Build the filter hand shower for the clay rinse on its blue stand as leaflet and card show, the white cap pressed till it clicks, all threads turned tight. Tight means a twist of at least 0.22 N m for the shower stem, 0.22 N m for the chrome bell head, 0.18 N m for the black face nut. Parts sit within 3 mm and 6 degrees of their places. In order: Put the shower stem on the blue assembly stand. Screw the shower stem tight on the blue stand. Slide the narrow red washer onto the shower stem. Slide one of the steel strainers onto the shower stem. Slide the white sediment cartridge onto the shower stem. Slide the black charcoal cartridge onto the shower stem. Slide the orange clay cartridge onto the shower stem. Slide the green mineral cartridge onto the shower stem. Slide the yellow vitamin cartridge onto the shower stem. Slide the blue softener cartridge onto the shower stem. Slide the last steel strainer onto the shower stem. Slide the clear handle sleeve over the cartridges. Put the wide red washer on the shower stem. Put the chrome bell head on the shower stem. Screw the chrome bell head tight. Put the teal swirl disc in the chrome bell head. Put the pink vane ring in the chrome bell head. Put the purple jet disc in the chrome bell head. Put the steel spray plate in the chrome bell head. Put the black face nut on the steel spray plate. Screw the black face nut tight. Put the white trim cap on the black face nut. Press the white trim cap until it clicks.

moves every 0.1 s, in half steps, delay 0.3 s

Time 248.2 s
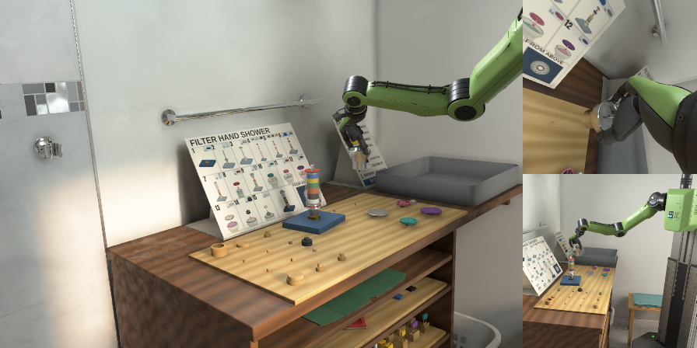C512 R571559607539591513468500595041t515508625i515584626m506545563r490543556e632522556

R503452499e500454500
R500450500e498454499
R500452500e498454499
R500452500e500454500
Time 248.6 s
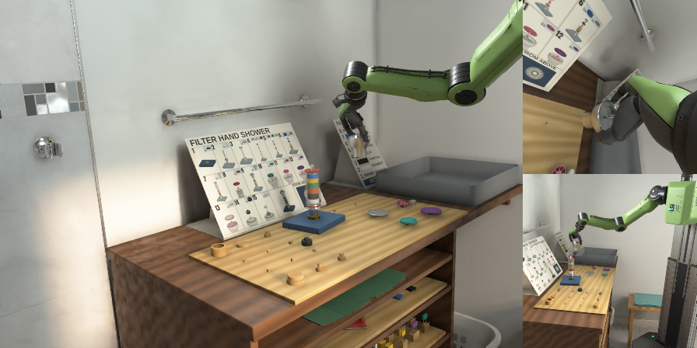C512 R571548607539591513468500595041t515508625i515584626m506545563r490543556e632512556

R501452498e500454500
R501452498e500454500
R501456498e500454500
R501464498e501456498
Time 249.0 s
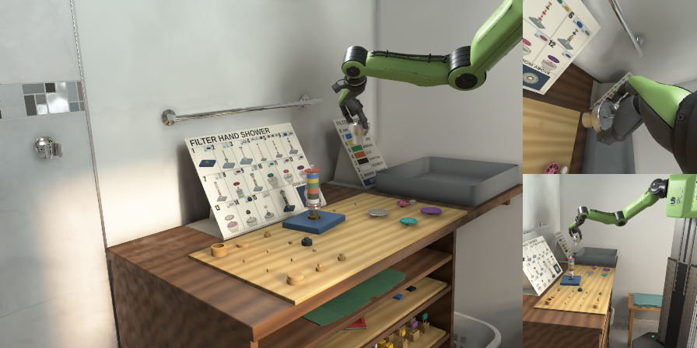C512 R571538607539591513468500595041t515508625i515584626m506545563r490543556e632502556

R500476500e501470498
R500488500
hold
hold
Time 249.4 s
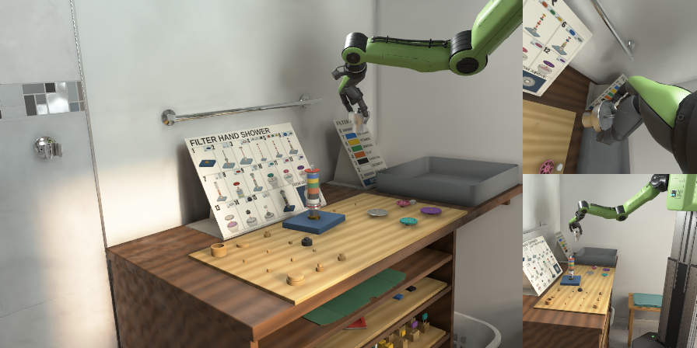C512 R571530607538591513468500595041t515508625i515584626m506545563r490543556e632492556

hold
hold
hold
B500500508
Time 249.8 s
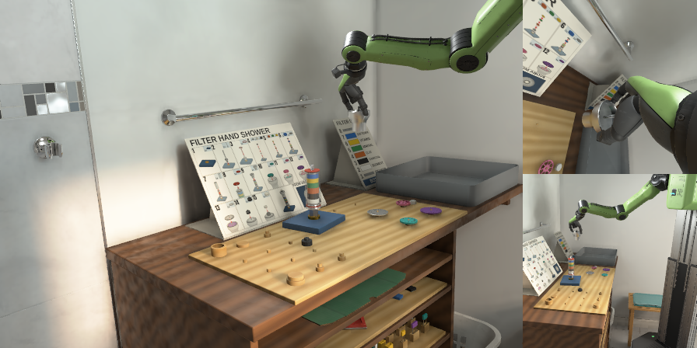C512 R571529607538591513468500595041t515508625i515584626m506545563r490543556e632491556

B500500523
B500500541
R495498496 B500500555
B500500565
B500500570
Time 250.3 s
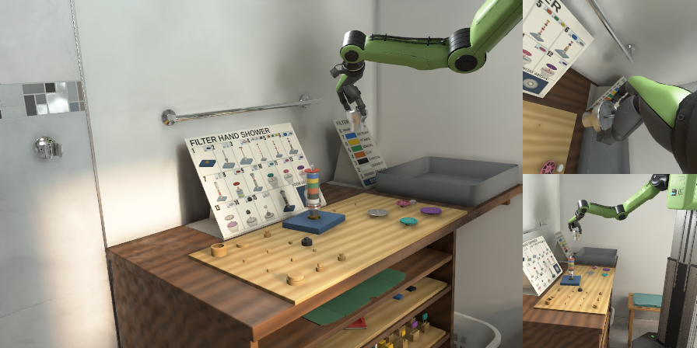C512 R568529605538591514466500594041t515508625i515584626m506545563r490543556e629490555

R501498498 B500500569
B500500563
B500500552
Rt502521498 B500500538
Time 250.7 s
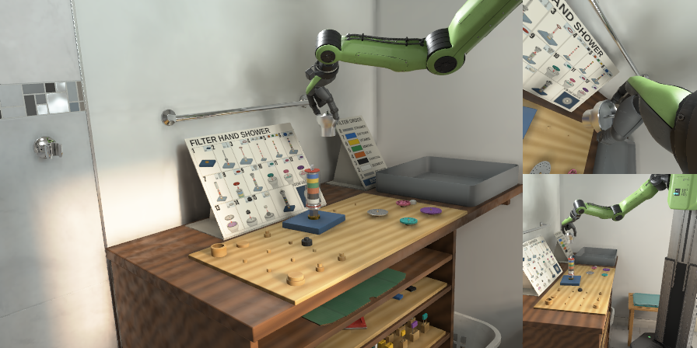C512 R541529584535591520449500586041t515508625i515584626m506545563r490543556e611491546

B500500520
hold
R503500504
hold
